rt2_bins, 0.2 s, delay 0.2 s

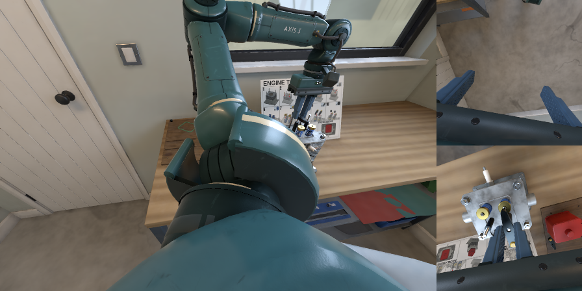R -120 -569 223, 0 0 -100, 94 33 0, 16. L 488 53 225, 0 0 -100, 0 100 0, 110. Base. Head -77 40. Camera 48 -83 454, 17 -75 -64, -98 -22 0

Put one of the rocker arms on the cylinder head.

0 128 128 123 128 128 128 255 128 128 128 128 128 128 0 128 128 128 128 128
